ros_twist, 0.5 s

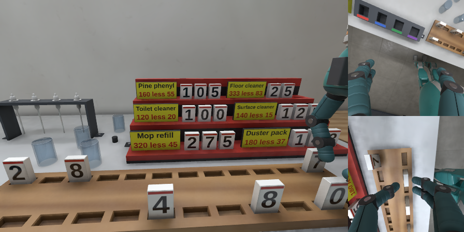R 283 -315 92, -4 1 -100, -95 31 5, 25, tips 0 -22 145, 12 20 147, -12 21 147. L 361 320 295, 1 0 -100, 0 -100 0, 126, tips 0 75 145, 12 -74 147, -12 -74 147. Base. Head -21 18. Camera 195 -33 215, 89 -34 -31, -36 -93 0

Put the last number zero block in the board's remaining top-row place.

right_twist: {linear: {x: -0.001, y: 0.002, z: -0.023}, angular: {x: -0.01, y: -0.01, z: 0.00}}
right_gripper: {position: 0.024}
right_thumb: {thumb_x: 0.000, thumb_y: 0.000, thumb_z: 0.000}
right_index: {index_x: 0.000, index_y: -0.005, index_z: 0.000}
right_middle: {middle_x: 0.000, middle_y: -0.004, middle_z: 0.000}
left_twist: {linear: {x: 0.000, y: 0.000, z: 0.000}, angular: {x: 0.00, y: 0.00, z: 0.00}}
left_gripper: {position: 0.126}
left_thumb: {thumb_x: 0.000, thumb_y: 0.000, thumb_z: 0.000}
left_index: {index_x: 0.000, index_y: 0.000, index_z: 0.000}
left_middle: {middle_x: 0.000, middle_y: 0.000, middle_z: 0.000}
cmd_vel: {linear: {x: 0.000, y: 0.000}, angular: {z: 0.000}}
head: {pan: 0.00, tilt: 0.00}
